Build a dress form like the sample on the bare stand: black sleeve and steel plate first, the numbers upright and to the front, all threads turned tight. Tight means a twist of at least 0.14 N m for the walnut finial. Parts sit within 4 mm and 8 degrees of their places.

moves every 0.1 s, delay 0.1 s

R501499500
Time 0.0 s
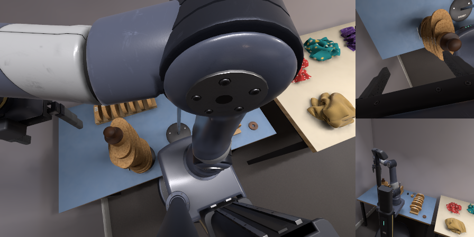C565 R424584283501600500595499532110e509522278

R501496500
R501490501e500491500
R502482501e501482500
R502478500e501478500
R501480500e500479500
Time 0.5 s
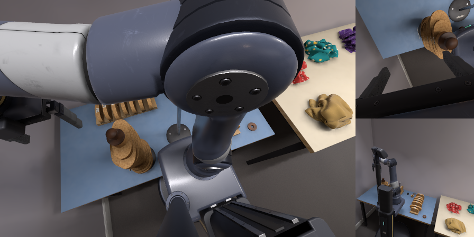C565 R425584283500600500595499532110e509523278

R501485500e499482500
R501493501
hold
hold
hold
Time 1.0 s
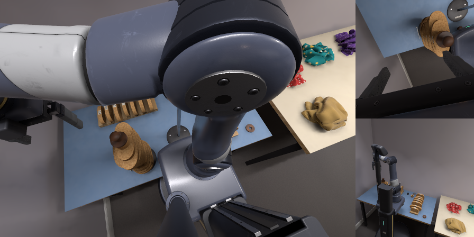C565 R424584283501600500595499532110e509522278

R502500502500500500460
R506506509501499501460
R511513519503498501460
R516521530505498502461
R518527537506497502500
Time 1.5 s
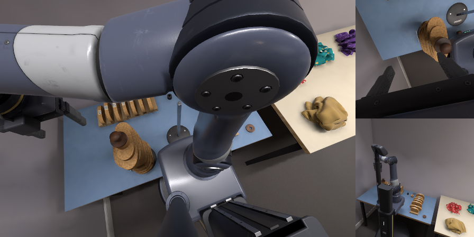C565 R427588288500600503594499534085e511521279

R520530541506496502500
R521530542506496502500
R521530542507497502500
R522531542507497503500
R522531541507496503500
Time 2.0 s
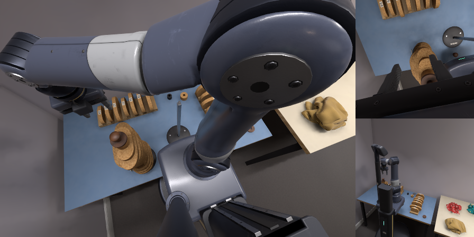C565 R438605310495599514592499540059e518521280

R521531541507496502500
R521532540508496502500
R521534540508496502500
R520534538507497503500
R521535538507497503500
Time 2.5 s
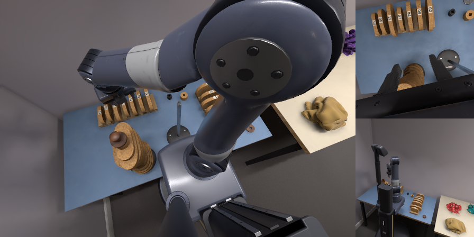C565 R449623332490596526588497546059e518521282

R521535537507496503500
R520536536507496503500
R521537536507496503500
R521537535506496503500
R521537535505496504500
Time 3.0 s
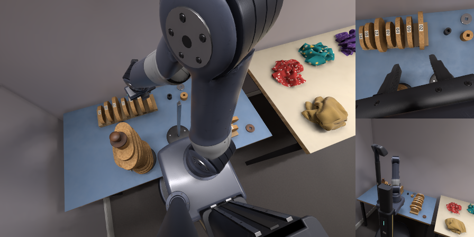C565 R460643351482592536585496553059e510523292

R521537534505495505500
R522537534505495505500
R522538534505496504500
R522539533506496504500
R522538531506495505500
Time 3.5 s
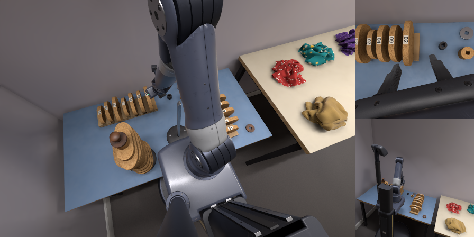C565 R471664368472587541580498559059e502532316

R523539530507496505500
R524541528507496505500
R523541527506495506500
R522542526506493506500
R520541524506493507500
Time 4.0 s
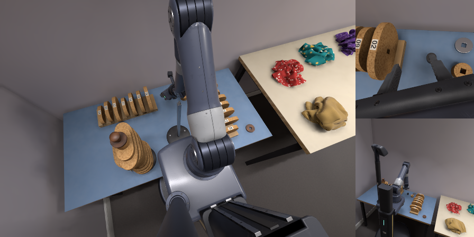C565 R483686383459578547574499567059e507553345

R516539522506493507500
R509531517505493506500
R503523511503494505500
R501512505
R500504501501499501500
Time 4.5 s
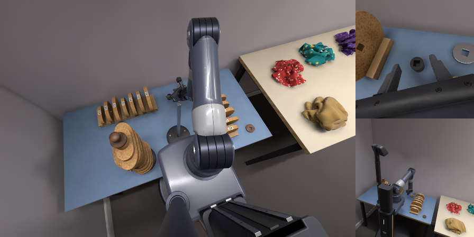C565 R488703393445569547566501575059e520577361

hold
hold
hold
hold
R501498499
hold
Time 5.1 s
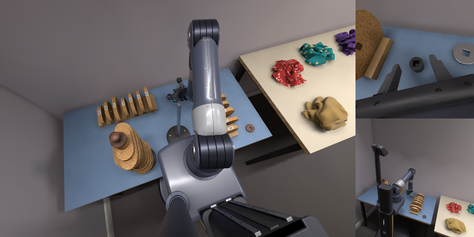C565 R488704393445568547565500576059e521579362

hold
hold
R497507501
R495516504
R494520505
R494519504
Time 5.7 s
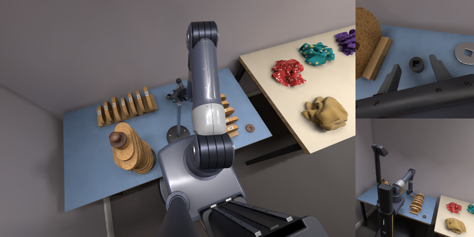C565 R487707394444568547565500576059e520582363

R495516503
R496513503
hold
R500501500
hold
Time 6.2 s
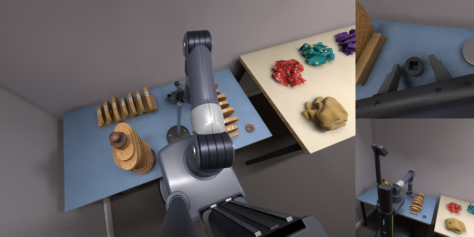C565 R485715396444568547565500576059e517590365

R500499499500500500460
R500499500500500500460
R500499500500500500460
R501500499500500500460
R501500499500500500463
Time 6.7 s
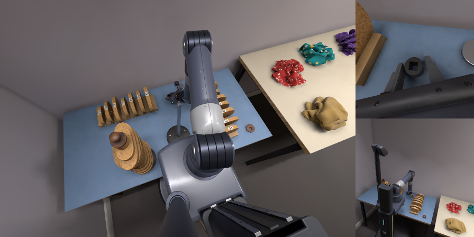C565 R485715396445568547565500576037e517590365

hold
hold
hold
R500487498500498500500
R500473496500495500500
R501460490500489501500
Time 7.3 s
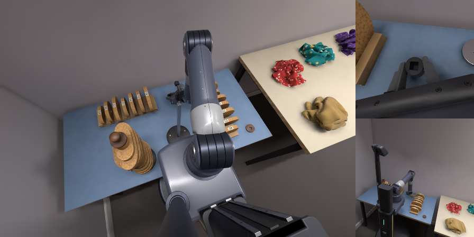C565 R485713395444568547564501576032e518588365

R502453483500485501500
R503448478500484501500
R504449475500484501500
R504449473500484502500
R504448472500484502500
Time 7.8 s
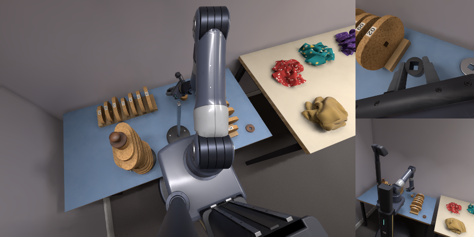C565 R486689387434568532544501590032e525565356

R505450472500485501500
R505450471500485501500
R505450470500485501500
R505450470500485501500
R506450470500485501500
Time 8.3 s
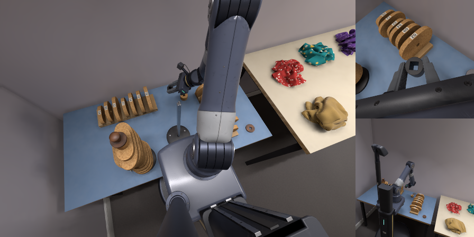C565 R489659370426566511515501599032e530539332

R506450470500485501500
R506450469499485501500
R507450469499485500500
R507451469500485500500
R507452469500485500500
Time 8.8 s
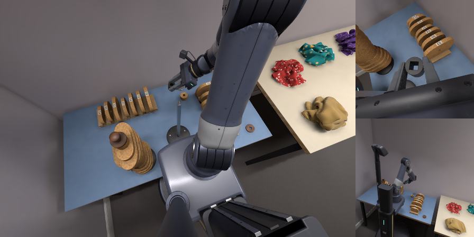C565 R492635356425566493491501600032e530527311

R508452467500484500500
R508454465499484500500
R509458461499482500500
R510464459500481500500
R511478460500481500500
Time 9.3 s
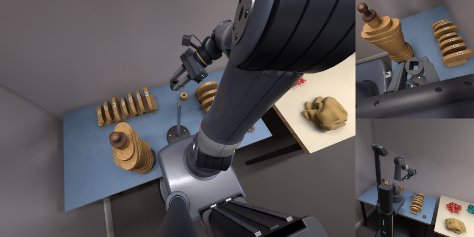C565 R496610338431567472463501593032e527521287

R510492464499482499500
R507504475499485499500
R504509486500489499500
R502507495500494500500
R501503499
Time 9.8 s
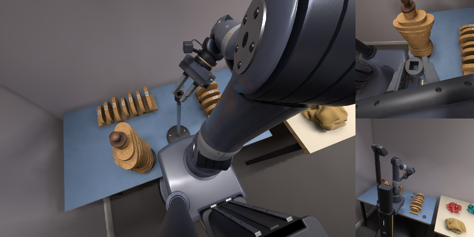C565 R500607322443568454439501579032e526520279

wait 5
R501500500
hold
hold
hold
R499509501
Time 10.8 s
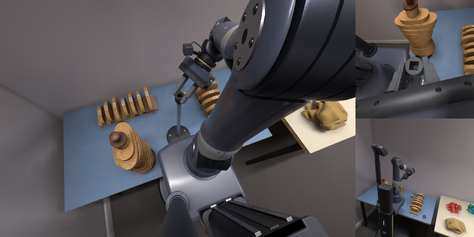C565 R500608322443568453437501578032e526520280

R499517501
R500516500
R500513500
R500511500
R500510500
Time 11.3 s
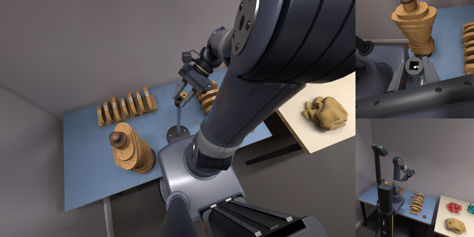C565 R500615322443568453437501578032e527520285

R501506500
hold
hold
hold
R500512500
R500525500
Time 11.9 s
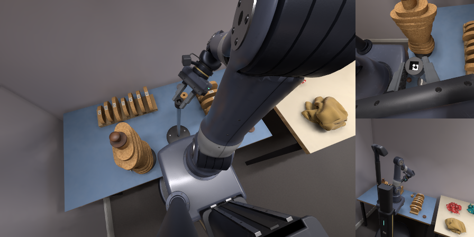C565 R500617322443568453437501578032e527521287

R500537501
R501545500
R501550501
R500550501501501499500
R500551500
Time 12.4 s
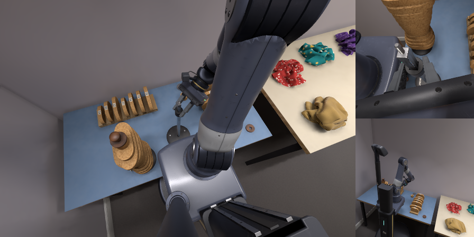C565 R500638322443567453437501578032e529525308

R501551501501500499500
R501551501
R501552501
R501552501
R501551500
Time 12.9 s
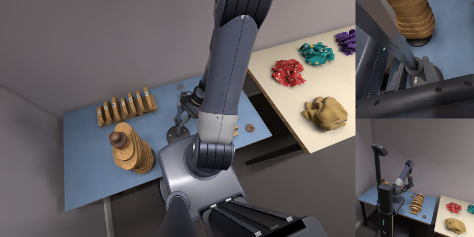C565 R500666322443568453437501578032e531543337

R501550500
R501550501
R501550500
R501548500
R501540500
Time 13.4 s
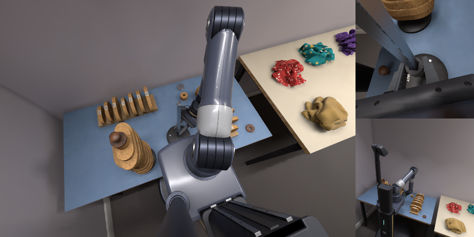C565 R500694321443568453437501578032e534570358

R501531500
R501522500
R501516500500500500521
R501509501
hold
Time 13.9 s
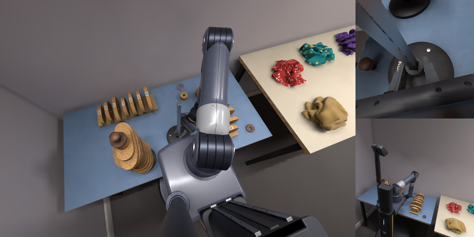C565 R500711321443568453437501578034e534588365

hold
R500499499
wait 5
R500500499
hold
R500499499
R500499499
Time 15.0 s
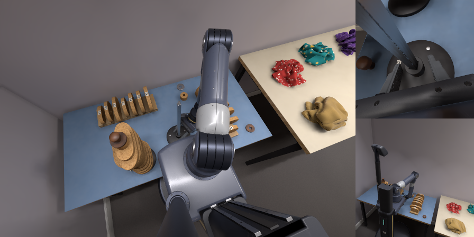C565 R500711321443568453437501578053e534588365

hold
R501499500
R506492505
R512484510500500499530
R514479512501501499500
R512477513501502498500
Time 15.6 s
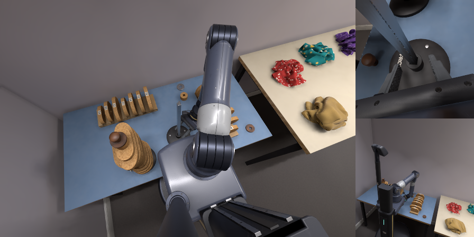C565 R503707324444568453437502578061e537584363

R506471520502504496500
R499467530503506494500
R497471540502507495500
R498479547501506497500
R500485552501506498500
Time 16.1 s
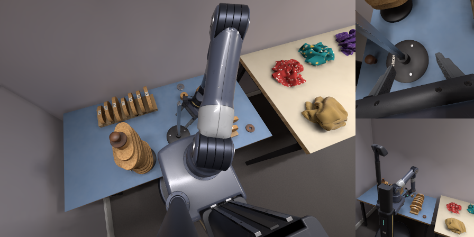C565 R505692341445574462446503584083e536565355

R501489553501506499500
R502492554501505499500
R502493553501505499500
R502494555501505500500
R503495553501505500500
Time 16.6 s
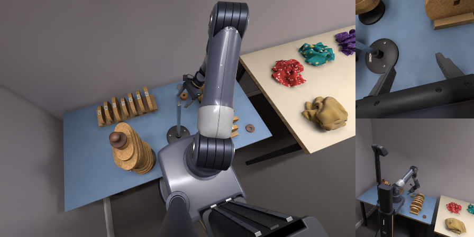C565 R506687370444577468454504589083e534564354

R503497554501506500500
R503499554501506500500
R504504555501507501500
R505510553501508502500
R507520548500510503500
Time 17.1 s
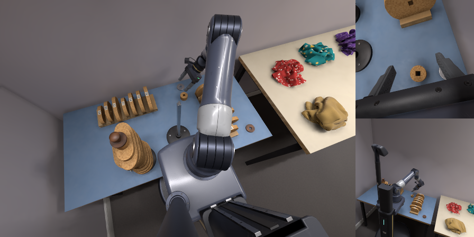C565 R508687400441576475464503593083e535575360

R508529542500512505500
R506536530501514506500
R503538519501515506500
R499532510500513505500
R497523505500510504500
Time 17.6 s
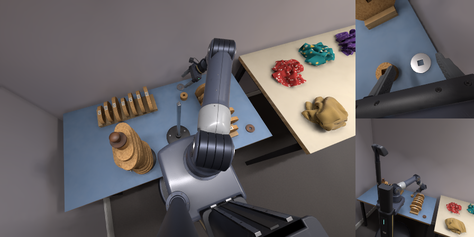C565 R511704417430570490486501599083e541598366

R497511502501506502500
hold
hold
hold
R493509498
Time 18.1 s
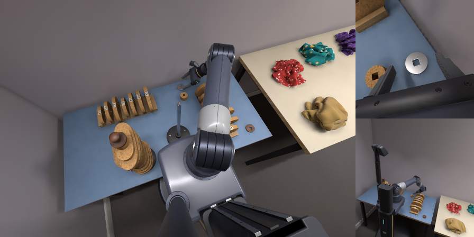C565 R510708418427569495493500600083e542604367

R487518498
R487520497
R490515498500500500500
R494509498
hold
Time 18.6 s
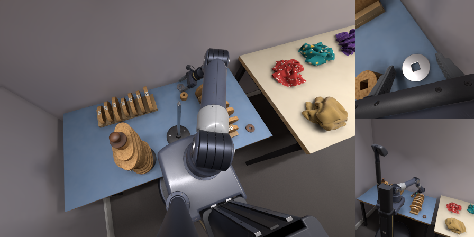C565 R504717417427568495493501600083e539610367

hold
R500499500500500500460
R500499500500500500460
R500499499500500500460
R500499499500500500460
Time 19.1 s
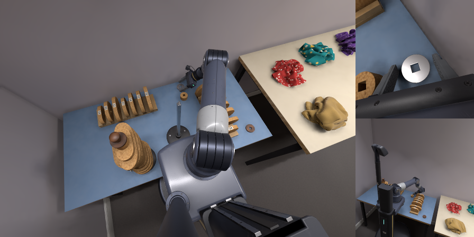C565 R504717418427569495493501600067e538611367

R500499499500500500460
R500499499500500500490
R500499499500500500490
R500499499500500500490
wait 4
R500486498501499500500
R500472497501497500500
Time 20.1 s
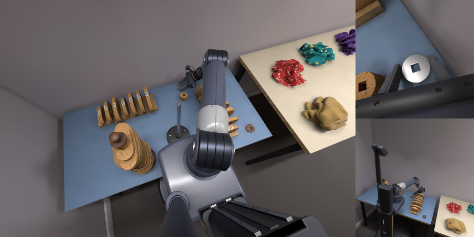C565 R504716417427568494493501600057e538611367

R497458495501494500500
R494451491500492500500
R494447486500493499500
R495447481500494500500
R496448476499495500500
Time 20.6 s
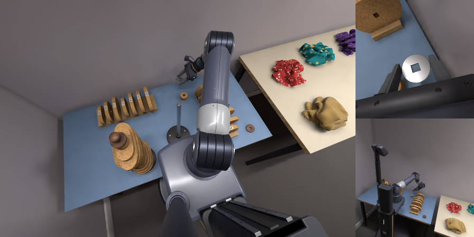C565 R502689412429569487482499598057e536585364

R498451471499496500500
R499452468499497500500
R500454466499498501500
R500456464499498501500
R501456463498498500500
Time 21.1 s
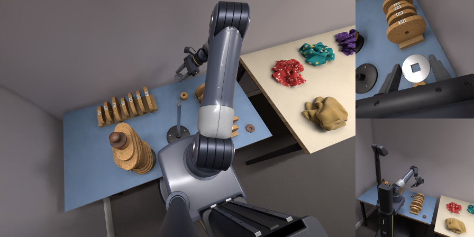C565 R501667397429569483478500597057e535564354

R502456462
R502457463499498501500
R501456461
R501457461
R501459461499499500500
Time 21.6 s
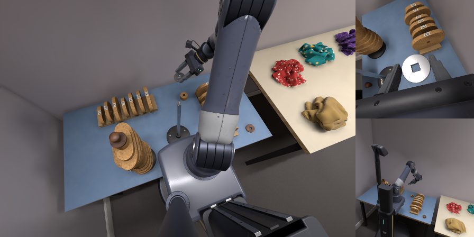C565 R501644377430569481475502597057e534541335

R501458460
R501459460499499501500
R501460460499499501500
R501461459
R501462458
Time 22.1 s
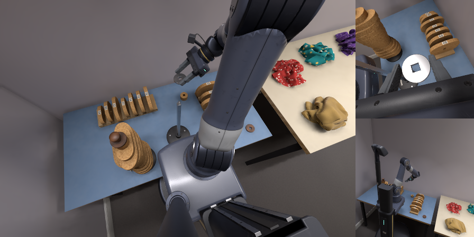C565 R501622356430568479474502597057e531526309

R500464455500499501500
R499469453
R498479452
R497490453500499500500
R497503464
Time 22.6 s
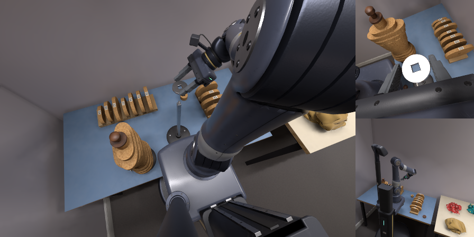C565 R500607328430568479473502596057e525520272

R498511478500499500500
R500509491500499500500
R501503498
hold
hold
hold
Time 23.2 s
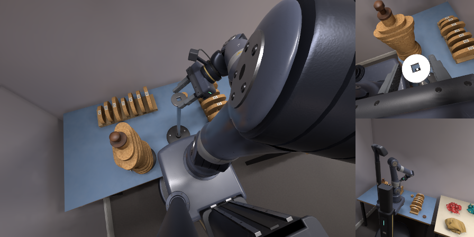C565 R499610323430568479472501596057e524521269

R500500500
R500504500
R500512500
R500516500
R501514500
R501511500
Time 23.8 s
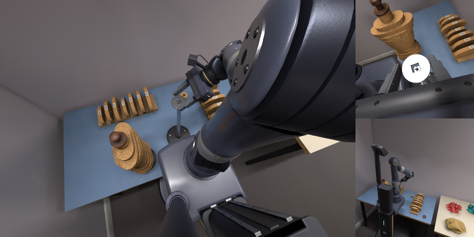C565 R499615322430568479472502596057e525520272

R500510500501500500500
R500507500
R500503500
hold
hold
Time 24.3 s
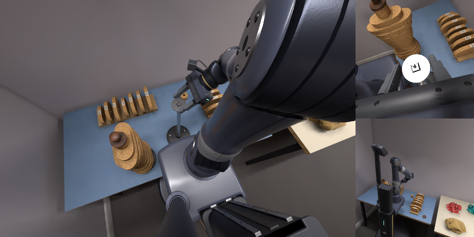C565 R499619322430568479472501596057e525520276

R500512500
R500526500
R500539500
R500548500
R500552500
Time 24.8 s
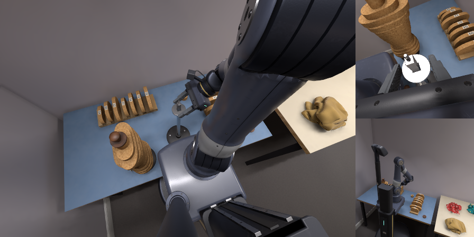C565 R499632322430568479472501596057e528521287

R500552500
R500554500
R500553500
R500552500
R500554500
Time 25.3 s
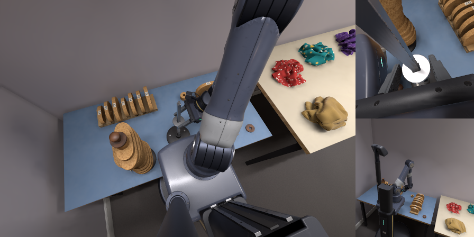C565 R499661322429568479472501596057e538534325

R501553500
R501553500
R500551500
R500549500
R501543500
